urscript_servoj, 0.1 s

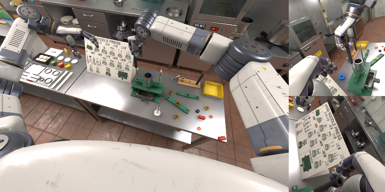R joints 86 2 -85 71 63 -62 36, 628 144 1106, 3 0 -100, 80 60 2, 9, tips 15 34 124, 24 59 125, 6 57 126, -10 43 56, -22 41 51. L joints 55 57 -32 67 116 -88 -44, 567 375 1143, -15 -42 -90, -59 76 -26, 90, tips 15 6 124, 20 -99 125, 4 -99 125, -12 -99 121, -28 -99 105. Torso joints 804. Base. Head 9 58. Camera 118 11 1501, 52 8 -85, 16 -99 0
servoj([1.5075, 0.0412, -1.4899, 1.2349, 1.0932, -1.0744, 0.6324]) # right
rq_move(231) # right
set_thumb([0.015, 0.034, 0.124]) # right
set_index([0.024, 0.059, 0.125]) # right
set_middle([0.006, 0.057, 0.126]) # right
set_ring([-0.010, 0.043, 0.056]) # right
set_little([-0.022, 0.041, 0.051]) # right
servoj([0.9520, 1.0031, -0.5619, 1.1718, 2.0207, -1.5419, -0.7646]) # left
rq_move(16) # left
set_thumb([0.015, 0.006, 0.124]) # left
set_index([0.020, -0.099, 0.125]) # left
set_middle([0.004, -0.099, 0.125]) # left
set_ring([-0.012, -0.099, 0.121]) # left
set_little([-0.028, -0.099, 0.105]) # left
set_torso([0.804])
set_base([0.000, 0.000, 0.0000])
set_head([0.1565, 1.0116])

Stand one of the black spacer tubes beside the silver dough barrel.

servoj([1.4994, 0.0415, -1.4938, 1.2339, 1.0862, -1.0672, 0.6337]) # right
rq_move(255) # right
set_thumb([0.014, 0.042, 0.122]) # right
set_index([0.023, 0.056, 0.124]) # right
set_middle([0.006, 0.050, 0.123]) # right
set_little([-0.021, 0.041, 0.051]) # right
rq_move(15) # left
set_index([0.021, -0.100, 0.125]) # left
set_base([0.000, 0.000, 0.0002])
set_head([0.1555, 1.0115])
